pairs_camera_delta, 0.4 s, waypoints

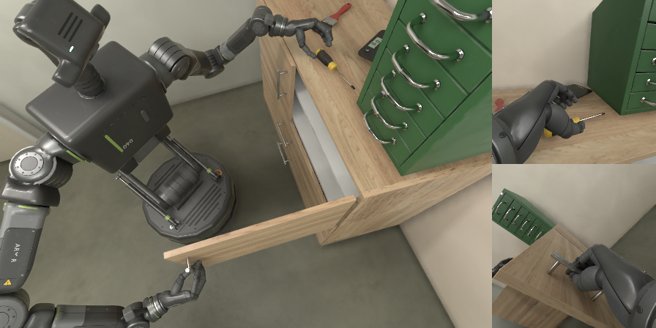R -150 308 750, 36 -82 44, 93 26 -26, 0, tips 15 49 121, 24 52 126, 4 48 124, -12 51 120, -29 57 110. L 251 -385 821, 62 75 23, -77 54 34, 42, tips 15 -18 125, 21 -75 125, 4 -75 125, -13 -75 122, -28 -78 109. Camera 830, -12 -45 -88

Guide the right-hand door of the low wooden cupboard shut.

R: position x=-25 y=-89 z=+49 rotation rx=-1.3 ry=-2.0 rz=-4.1 thumb thumb_x=+3 thumb_y=+18 thumb_z=-10 index index_x=-5 index_y=-18 index_z=-8 middle middle_x=+0 middle_y=-5 middle_z=-4 ring ring_x=+0 ring_y=+0 ring_z=+0 little little_x=+1 little_y=-4 little_z=-1 | L: position x=+0 y=+1 z=-1 grip=-1 thumb thumb_x=+0 thumb_y=+0 thumb_z=+0 index index_x=+0 index_y=+1 index_z=+1 middle middle_x=+0 middle_y=+0 middle_z=+0 ring ring_x=+0 ring_y=+0 ring_z=+0 little little_x=+0 little_y=+1 little_z=-1
